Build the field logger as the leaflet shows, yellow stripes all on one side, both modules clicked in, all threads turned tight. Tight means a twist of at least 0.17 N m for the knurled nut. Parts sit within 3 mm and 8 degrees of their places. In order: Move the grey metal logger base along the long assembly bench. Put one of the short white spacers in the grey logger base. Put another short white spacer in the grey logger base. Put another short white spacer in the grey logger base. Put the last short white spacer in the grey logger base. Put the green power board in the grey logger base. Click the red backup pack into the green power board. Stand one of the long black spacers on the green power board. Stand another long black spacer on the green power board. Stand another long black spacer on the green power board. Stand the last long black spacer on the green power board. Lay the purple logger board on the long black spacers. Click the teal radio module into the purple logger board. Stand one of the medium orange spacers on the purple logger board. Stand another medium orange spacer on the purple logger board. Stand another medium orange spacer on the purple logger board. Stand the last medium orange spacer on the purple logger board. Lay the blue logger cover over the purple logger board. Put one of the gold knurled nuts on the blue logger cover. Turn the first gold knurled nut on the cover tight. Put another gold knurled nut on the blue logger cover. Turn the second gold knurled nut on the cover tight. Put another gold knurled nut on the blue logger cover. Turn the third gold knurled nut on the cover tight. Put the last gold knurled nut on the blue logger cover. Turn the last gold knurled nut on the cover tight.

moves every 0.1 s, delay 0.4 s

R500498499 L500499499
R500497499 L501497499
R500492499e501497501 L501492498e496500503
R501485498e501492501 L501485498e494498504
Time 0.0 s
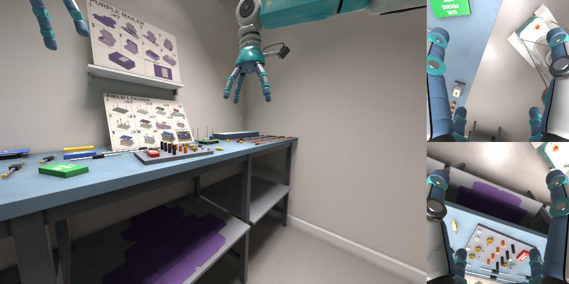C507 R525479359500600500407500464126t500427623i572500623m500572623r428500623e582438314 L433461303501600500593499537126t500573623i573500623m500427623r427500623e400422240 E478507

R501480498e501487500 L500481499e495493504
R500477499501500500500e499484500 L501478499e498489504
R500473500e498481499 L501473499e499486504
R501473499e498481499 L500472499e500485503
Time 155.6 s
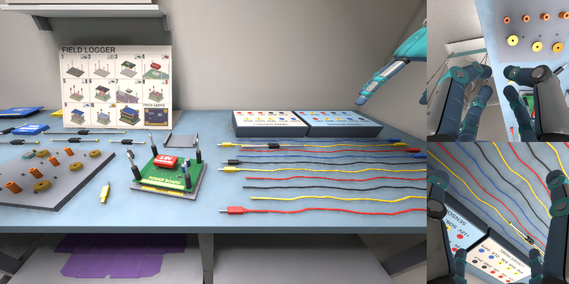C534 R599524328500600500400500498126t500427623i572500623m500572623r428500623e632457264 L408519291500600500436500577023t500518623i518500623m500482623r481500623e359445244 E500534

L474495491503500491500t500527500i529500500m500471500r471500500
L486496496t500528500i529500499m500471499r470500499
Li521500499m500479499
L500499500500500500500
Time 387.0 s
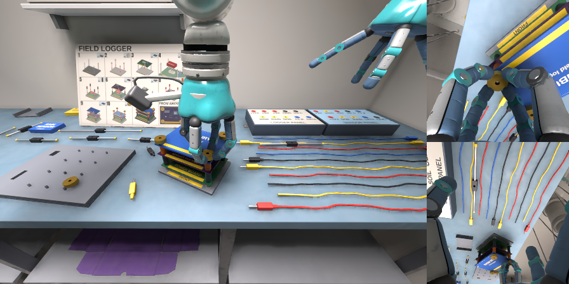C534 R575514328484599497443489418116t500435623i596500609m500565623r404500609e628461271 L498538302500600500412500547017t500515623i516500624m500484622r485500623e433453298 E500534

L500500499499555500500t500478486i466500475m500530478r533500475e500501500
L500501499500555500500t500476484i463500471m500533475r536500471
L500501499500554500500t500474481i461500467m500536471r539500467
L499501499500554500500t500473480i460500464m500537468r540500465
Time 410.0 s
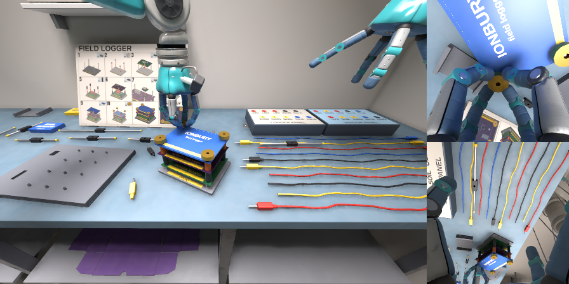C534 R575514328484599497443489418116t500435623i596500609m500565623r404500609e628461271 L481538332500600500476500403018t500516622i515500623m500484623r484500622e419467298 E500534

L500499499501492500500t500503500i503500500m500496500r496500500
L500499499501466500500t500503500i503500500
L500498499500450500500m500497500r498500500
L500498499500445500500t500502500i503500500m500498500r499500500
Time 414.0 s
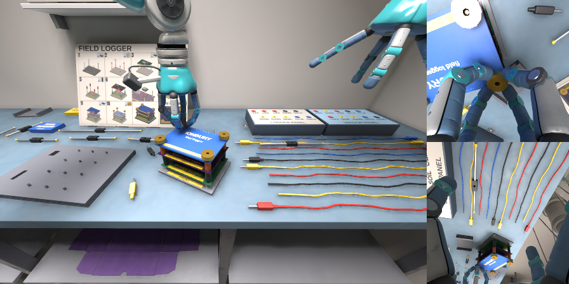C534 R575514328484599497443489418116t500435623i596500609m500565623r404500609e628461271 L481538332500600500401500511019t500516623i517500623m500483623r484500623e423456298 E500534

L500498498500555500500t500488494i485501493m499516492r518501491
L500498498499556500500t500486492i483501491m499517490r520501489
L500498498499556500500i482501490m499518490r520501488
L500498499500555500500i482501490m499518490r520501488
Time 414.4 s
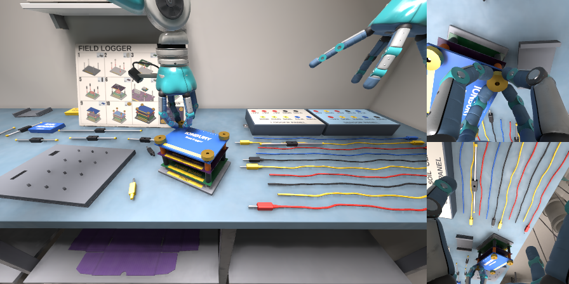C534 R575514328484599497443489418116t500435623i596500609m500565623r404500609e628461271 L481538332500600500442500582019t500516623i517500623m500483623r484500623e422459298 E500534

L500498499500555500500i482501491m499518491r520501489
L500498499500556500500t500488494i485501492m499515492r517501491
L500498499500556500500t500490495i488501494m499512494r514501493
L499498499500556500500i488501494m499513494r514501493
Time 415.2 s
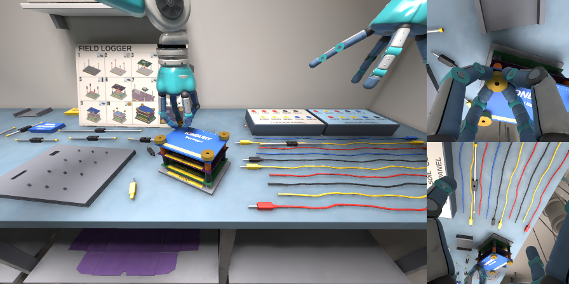C534 R575514328484599497443489418116t500435623i596500609m500565623r404500609e628461271 L481538332500600500588500547019t500515623i517500623m500483623r484500623e420463298 E500534

L500498499500556500500i488501494m499513493r515501492
L500498499500556500500i488501494m499513493r515501492
L500498499500556500500i488501494m499513493r515501492
L500498499500555500500i488502494m498513494r515502493
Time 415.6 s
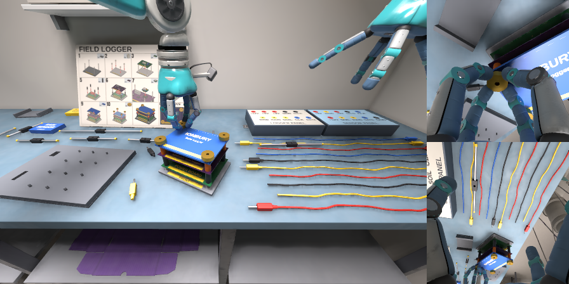C534 R575515328484599498443489418116t500435623i596500609m500565623r404500609e628461271 L481538332500600499594500466019t500515623i517500623m500483623r484500623e420465298 E500534

L501498499499555500500i488502494m498513494r515502493
L501498499499556500500i488502494m498513494r515502493
L501498499500556500500i488502494m498513494r515502492
L501498499500556500500t500495498i494501498m499507498r508501497
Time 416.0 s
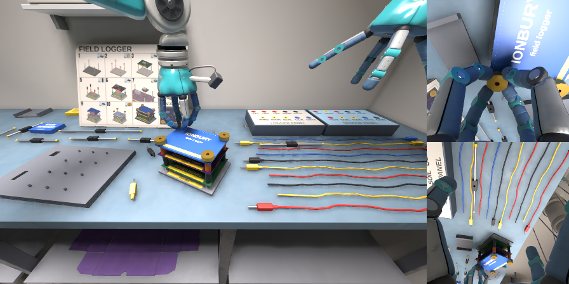C534 R575515328484599497443489418116t500435623i596500609m500565623r404500609e628461271 L480538332500600500537500407019t500515623i517500623m500483623r484500623e419466298 E500534

L501498499500555500500t500499500i500500501m500501500r501500500
L501498499500543500500t500502500i502500500m500499500r499500500
L501499499500520500500t500502500i503500500m500497500r497500500
L501499499500492500500t500503499i504500499m500496499r497500499
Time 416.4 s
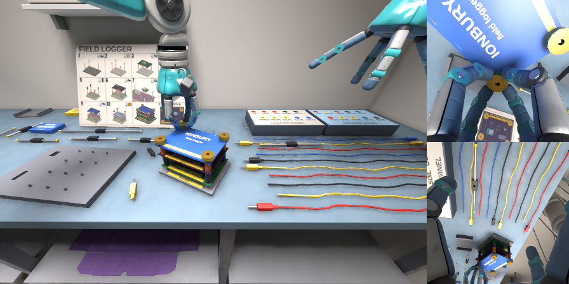C534 R575515328484599497443489418116t500435623i596500609m500565623r404500609e628461271 L480538332500600500456500410019t500515623i516500623m500483623r484500623e419467298 E500534

L500499499500466500500t500505500i504500500m500495500r495500500
L500499499500451500500t500505499m500497500r496500499e501496500
L500499499501446500500t500503500r497500500
L500498499501444500500i501500500
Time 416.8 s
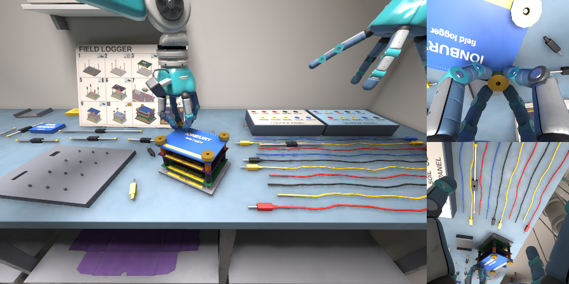C534 R575515328484599497443489418116t500435623i596500609m500565623r404500609e628461271 L481538332500600500420500440024t500518624i519500623m500481623r481500624e419468298 E500534

L499498499500444500500
L499498499500445500500
L500499499501445500500
L501499499501445500500
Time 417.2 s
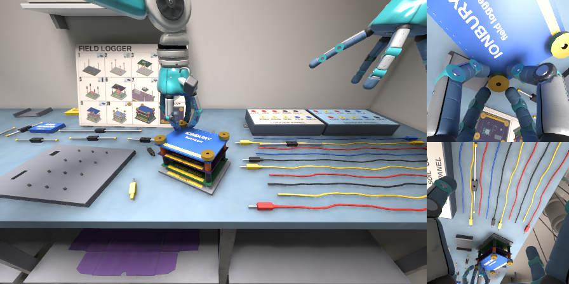C534 R575514328484599497443489418116t500435623i596500609m500565623r404500609e628461271 L481538332500600500481500402032t500523623i522500623m500478623r478500623e419466298 E500534

L500498499501444500500e501495500
L500498499501444500500
L500499499501445500500
L500499499500445499500
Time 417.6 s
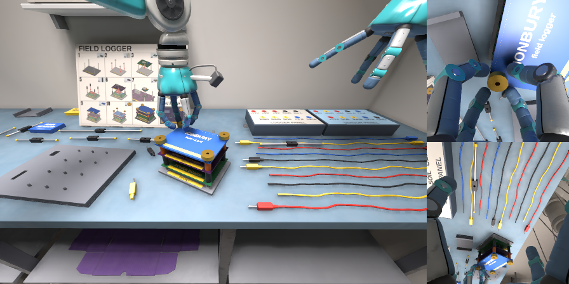C534 R575514328484599497443489418116t500435623i596500609m500565623r404500609e628461271 L481538332500600500560500420032t500523623i522500623m500478623r477500623e419466298 E500534

L500498499500445499500
L499498499501444500500
L500499499501445501500
L500499499501445500500e503494500
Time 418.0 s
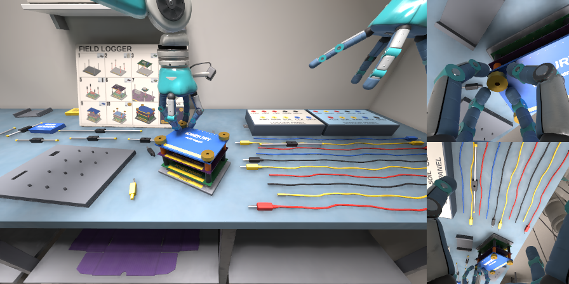C534 R575514328484599497443489418116t500435623i596500609m500565623r404500609e628461271 L481538332500600500600500492032t500523623i522500623m500478623r477500623e420464298 E500534

L500498499501444500500
L500498499500444500500
L500498499500445500500
L500499499501445500500
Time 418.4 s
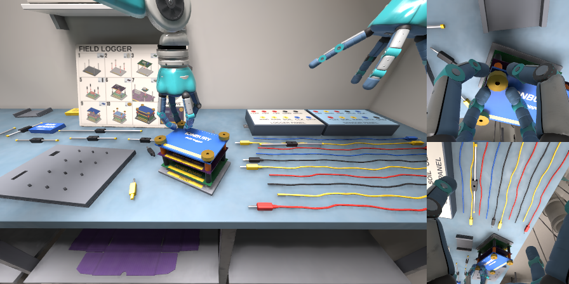C534 R575514328484599497443489418116t500435623i596500609m500565623r404500609e628461271 L481538332500600500572500569032t500523623i522500623m500478623r477500623e420463298 E500534

L500499499501445500500
L500498499501445500500
L500498500501444500500
L500499499500444499500
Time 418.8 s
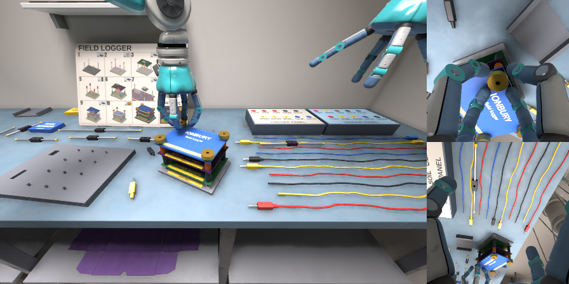C534 R575514328484599497443489418116t500435623i596500609m500565623r404500609e628461271 L481537332500600500496500600032t500523623i522500623m500478623r477500623e421461298 E500534

L500499499500445499500e503494500
L499498499501445500500t500492500i492500500m500504500r505500500
L500498499501445500500t500490500i491500500
L500499499500457500500t500495500i495500500m500505500r506500500
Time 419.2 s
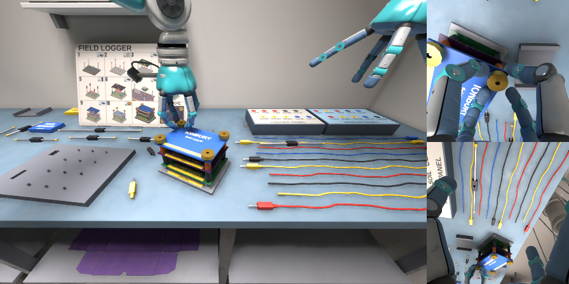C534 R575514328484599497443489418116t500435623i596500609m500565623r404500609e628461271 L481537332500600500423500563032t500523623i522500623m500478623r477500623e422459298 E500534

L500498499500479500500t500500499i497500500m500505500r506500500
Lt500501499i500500499m500499500r506500499
Lt500494498i493500497m500504498r505500497
Lt500490497i487500494m500511495r511500494
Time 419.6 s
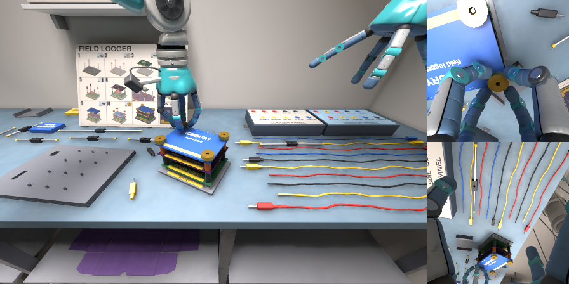C534 R575514328484599497443489418116t500435623i596500609m500565623r404500609e628461271 L480538332500600500401500487023t500517624i517500624m500480623r481500623e423457298 E500534

L500499499500513500500t500488495i484500492m500514493r514500492
L500499499500535500500
L500498499499550500500r514500493
L501498499499555500500i486500493
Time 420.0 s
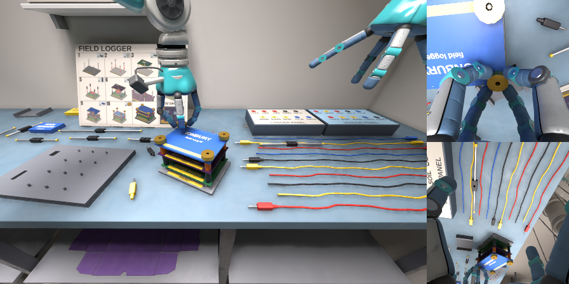C534 R575514328484599497443489418116t500435623i596500609m500565623r404500609e628461271 L480538332500600500403500477021t500517623i517500623m500482623r483500624e423456298 E500534

L501498499500556500500
L501498499500556500500
L501498499500556500500t500488494i484500492m500514493r515500492
L501498499500555500500
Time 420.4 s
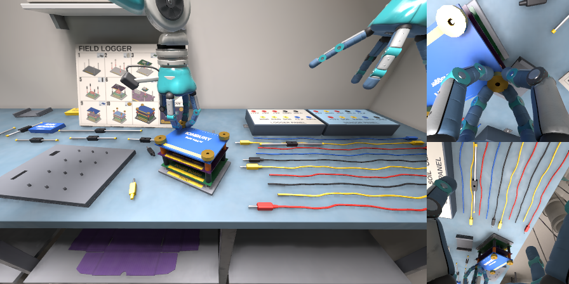C534 R575514328484599497443489418116t500435623i596500609m500565623r404500609e628461271 L480538332500600499405500532019t500515623i516500623m500483622r484500623e422458298 E500534

L501498499500556500500t500487493i482500490m500516492r517500491
L500498498499556500500t500486493i480500489m500518491r518500490
L500498498499555500500
L500498498500556500500
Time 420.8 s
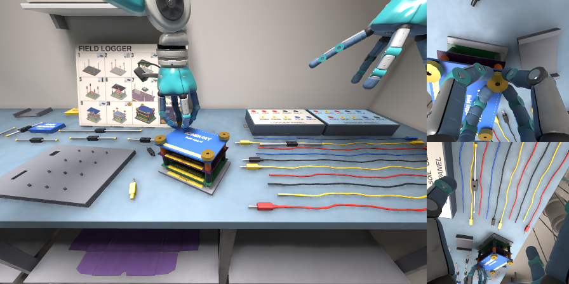C534 R575514328484599497443489418116t500435623i596500609m500565623r404500609e628461271 L480538332500600500461500592019t500515623i516500623m500483622r484500623e421460298 E500534

L500498498500556500500
L500498498499555500500
L500498498499555500500e501501501
L500498498500556500500
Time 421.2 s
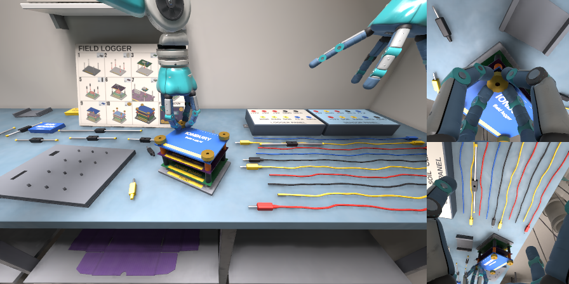C534 R575514328484599497443489418116t500435623i596500609m500565623r404500609e628461270 L480538332500600500543500590018t500515623i516500623m500483622r484500623e420462298 E500534

L500498498500556500500
L500498498500555501500
L500498499500555501500
L500498499499556500500
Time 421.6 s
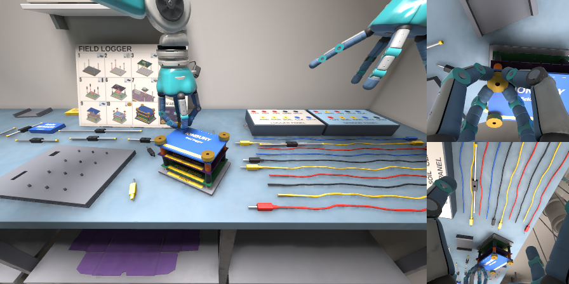C534 R575515328484599497443489418116t500435623i596500609m500565623r404500609e628461270 L481538332500600500596500528018t500515623i516500623m500483622r484500623e420464298 E500534

L500498499499556500500
L500498499500556500500t500490495i486499493m499512494r512499495
L500498499500555500500i486499493m499512494r512499495
L500498499500555500500i486499493m499512494r512499494
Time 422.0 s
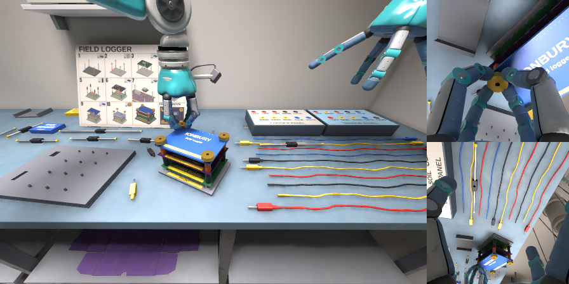C534 R575515328484599497443489418116t500435623i596500609m500565623r404500609e628461271 L481539332500600500585500447018t500515623i516500623m500483623r484500623e420465298 E500534

L500498499500556500500i486499493m499513494r513499494
L500498500499556500500
L500498500499555501500t500495497i493499497m499507497r507499497
L500498499500555500500t500499500i499500500m500500501r500500501
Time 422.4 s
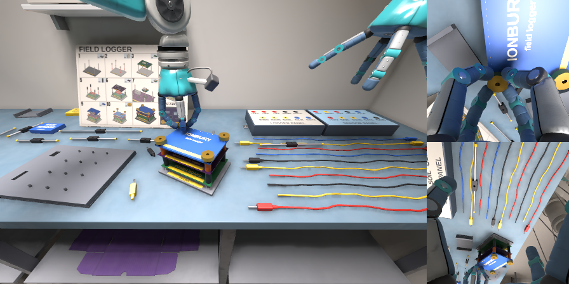C534 R575515328484599497443489418116t500435623i596500609m500565623r404500609e628461271 L481539332500600500517500401019t500515623i516500623m500483623r483500623e419467298 E500534

L500498499500543500500t500501500i501500500m500498500r498500500
L500498499500520500500t500502500i503500500m500497500r497500500
L501499499500492500500t500503499i503500499m500496499r496500499
L501499499501466500500t500505499i505500499m500495499r495500499
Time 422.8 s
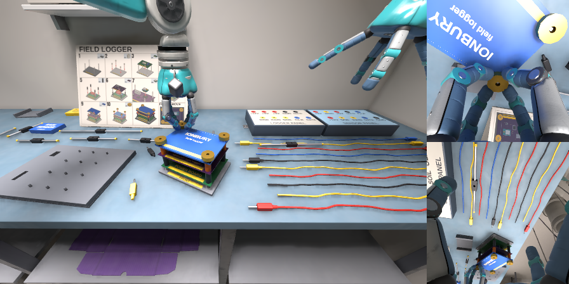C534 R575515328484599497443489418116t500435623i596500609m500565623r404500609e628461271 L480539332500600500437499422019t500516623i516500623m500483623r483500623e419468298 E500534

L500499499501451500500t500505500i504500500m500497500r497500500e501495500
L499499499500446500500t500503500
L500498500500444500500
L500499499501444500500
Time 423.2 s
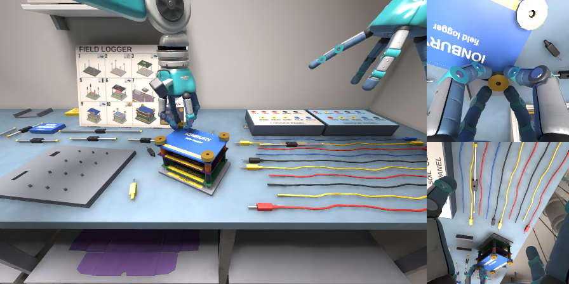C534 R575515328484599497443489418116t500435623i596500609m500565623r404500609e628461271 L481538332500600500428500431026t500519623i519500623m500480623r480500623e419468298 E500534

L500498499501445500500
L500498499501445500500
L500498499501445500500
L500498499501444499500
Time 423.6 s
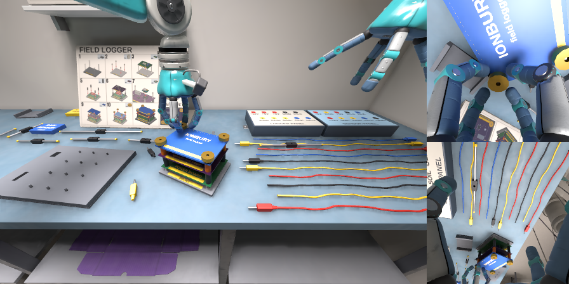C534 R575515328484599497443489418116t500435623i596500609m500565623r404500609e628461271 L481539332500600500501500400032t500522623i522500623m500477623r477500623e420467298 E500534

L500498499500444499500e500495500
L499499499500445500500
L499499499501445500500
L500498499501445500500
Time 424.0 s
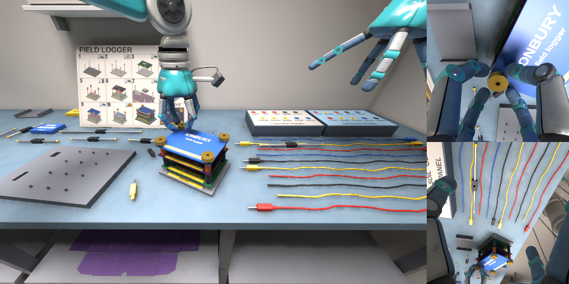C534 R575515328484599497443489418116t500435623i596500609m500565623r404500609e628461271 L481539332499600500575500434032t500522623i522500623m500477623r477500623e420467298 E500534

L500498499500445500500
L500498499500444500500
L500499499501444500500
L500499499501445500500
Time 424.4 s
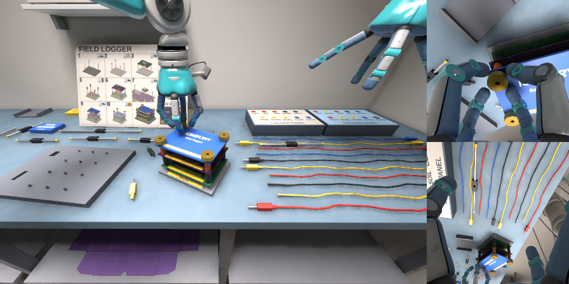C534 R575515328484599497443489418116t500435623i596500609m500565623r404500609e628461271 L480538332500600500599500513032t500522623i522500623m500477623r477500623e420464298 E500534

L500498499501445500500e503493500
L500498499500444500500
L500498499500445500500
L500499499501445500500
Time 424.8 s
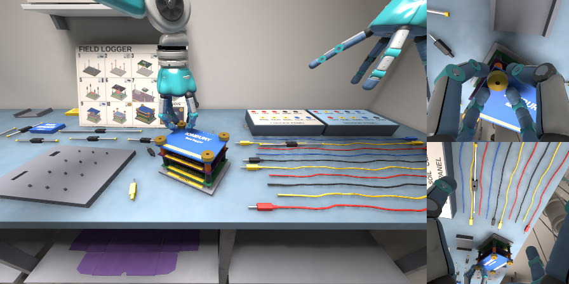C534 R575515328484599497443489418116t500435623i596500609m500565623r404500609e628461271 L480538332500600500557500582032t500522623i522500623m500477623r477500623e420463298 E500534

L500498499501445500500
L500498499500444500500
L500498499500444500500
L500499499501445500500
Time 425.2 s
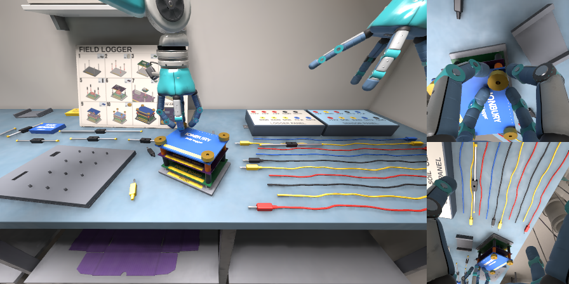C534 R575515328484599497443489418116t500435623i596500609m500565623r404500609e628461271 L480538332500600500476500597032t500522623i522500623m500477623r477500623e421461298 E500534

L500499499501445500500t500492500i495500500m500508500r505500500e503492499
L500498499501445500500t500490500m500510500
L500498499500457500500t500496500m500507500r506500500
L500498499500479500500i495500500m500505500r506500500
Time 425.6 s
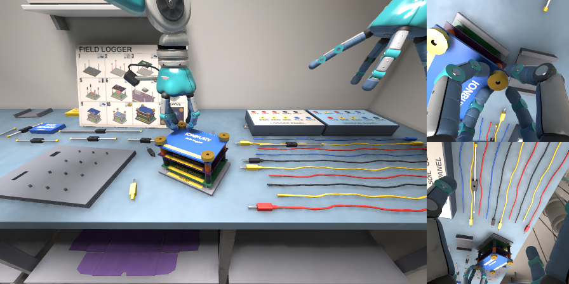C534 R575515328484599497443489418116t500435623i596500609m500565623r404500609e628461271 L481538332500600500411500547032t500522623i522500623m500477623r477500623e422460298 E500534

Li495500500m500500499r506500500
Lt500498499i499500499m500503499r502500499
Lt500492497i492500496m500510495r509500495
L500499499500513500500t500483492i480500488m500523487r522500486
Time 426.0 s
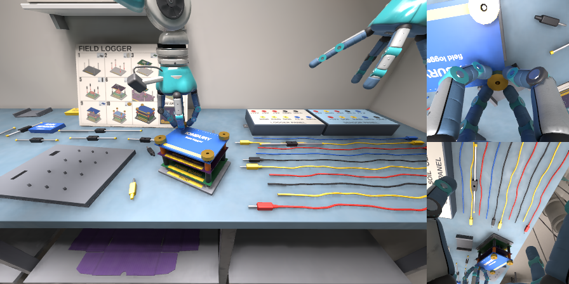C534 R575514328484599497443489418116t500435623i596500609m500565623r404500609e628461271 L481538332500600500402500479021t500517624i518500623m500483624r482500624e423456298 E500534

L500499499500535500500t500475483i467500475m500535473r534500473
L500499499500550500500t500470478i462500466m500540464r540500465
L500499499499554500500t500473480i464500470m500538468r537500469
L500499499499554500500t500479486i471500479m500532477r530500478
L500499499500555500500t500479487i472500480m500531478r530500479
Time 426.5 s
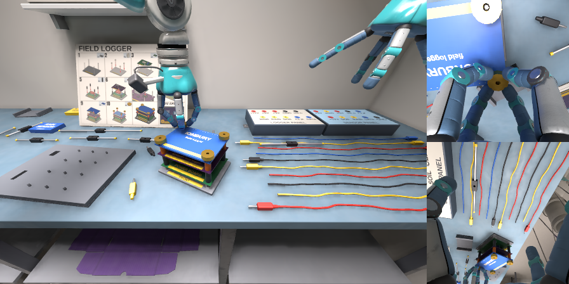C534 R575514328484599497443489418116t500435623i596500609m500565623r404500609e628461271 L481538332499600500401499485018t500516623i516500623m500484623r484500623e423456298 E500534

L500500499500556500500
L500500499499555500500
L500501499499554500500t500477486i470500478m500533476r532500477
L500501499500555500500t500475483i467500474m500536472r535500473
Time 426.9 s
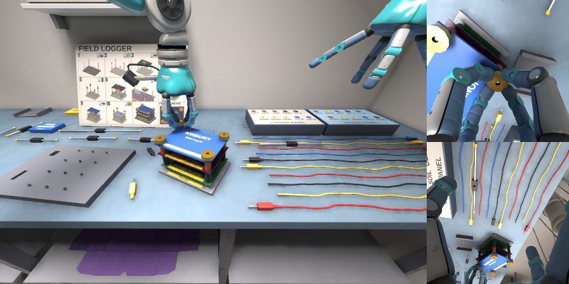C534 R575514328484599497443489418116t500435623i596500609m500565623r404500609e628461271 L480538332500600500420500559016t500515622i515500622m500485622r485500622e422459298 E500534

L500501499500555500500t500472480i464500469m500538467r537500468
L500502499500555500500t500471478i463500467m500540464r538500466
L500502499500555500500
L500502499499555501500
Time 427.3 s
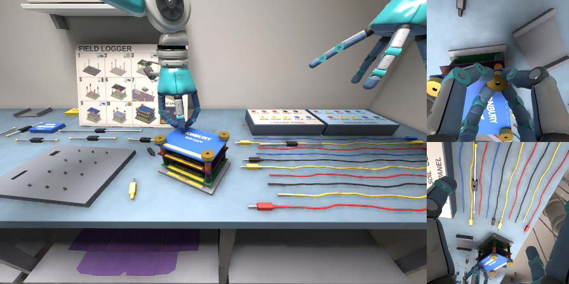C534 R575514328484599497443489418116t500435623i596500609m500565623r404500609e628461271 L480538332500600500490500600017t500515622i515500622m500485622r485500622e421462298 E500534

L500503499499555501500
L500503499499555500500
L500503498500543500500
L500503499500521500500
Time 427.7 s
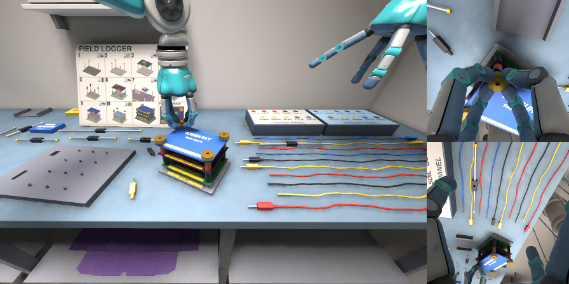C534 R575514328484599498443489418116t500435623i596500609m500565623r404500609e628461271 L481538332500600500567499574016t500514622i515500622m500485622r485500622e420463298 E500534

hold
hold
hold
hold
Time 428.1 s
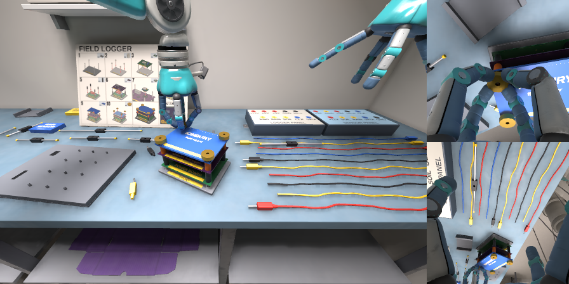C534 R575514328484599498443489418116t500435623i596500609m500565623r404500609e628461271 L481538332500600500600500507016t500514622i515500622m500485622r485500622e420465298 E500534

hold
hold
hold
hold
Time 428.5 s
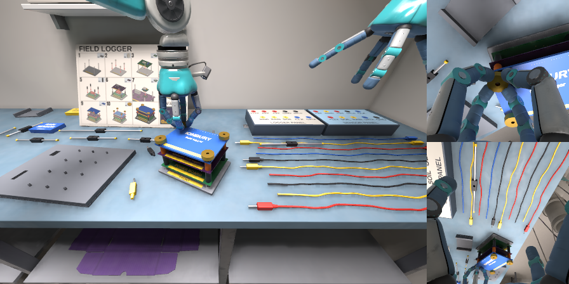C534 R575514328484599498443489418116t500435623i596500609m500565623r404500609e628461271 L481538332500600500600500502016t500514622i515500621m500485622r485500622e420465298 E500534

hold
hold
hold
L500503499500517500500
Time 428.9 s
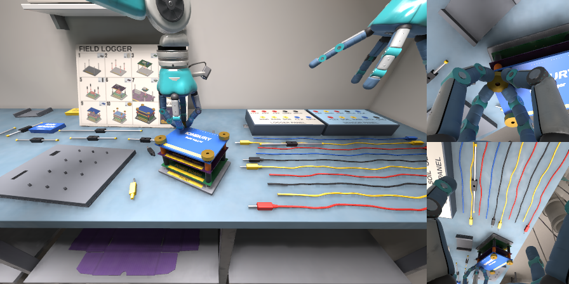C534 R575514328484599498443489418116t500435623i596500609m500565623r404500609e628461271 L481538332500600500600500502016t500514622i515500621m500485622r485500622e420465298 E500534

L500503499500535500500e500501500
L500503499499541500500
L500503499499542501500
L500503499500543501500
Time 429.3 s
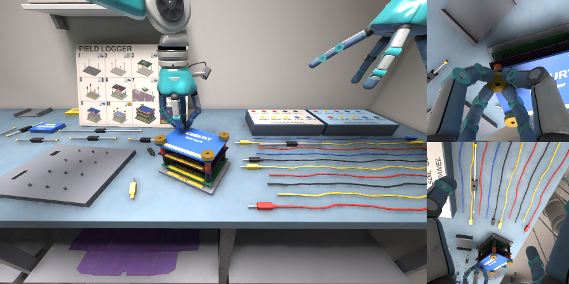C534 R575514328484599498443489418116t500435623i596500609m500565623r404500609e628461271 L481538332500600500600500502016t500514622i515500621m500485622r485500622e420465298 E500534

L500503499500543500500
L500503499499542500500
L500503499499542500500
L500503499500543500500
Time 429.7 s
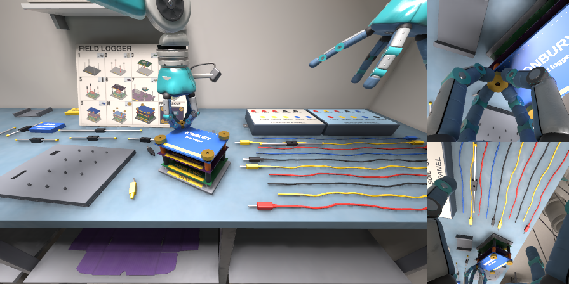C534 R575514328484599498443489418116t500435623i596500609m500565623r404500609e628461271 L481538332500600500585500447016t500514622i514500621m500485622r485500622e420465298 E500534

L500503499500543500500
L500503499499543500500
L500503499499543501500
L500503499500543501500
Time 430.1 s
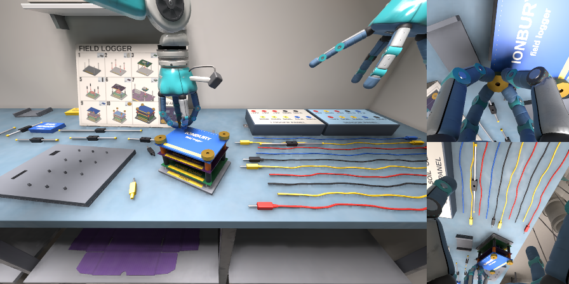C534 R575514328484599498443489418116t500435623i596500609m500565623r404500609e628461271 L481538332500600500537500407016t500514622i514500621m500485622r485500622e419466298 E500534

L500503499500543500500
L500503499499544500500
L500503499499541500500
L500503499500526500500
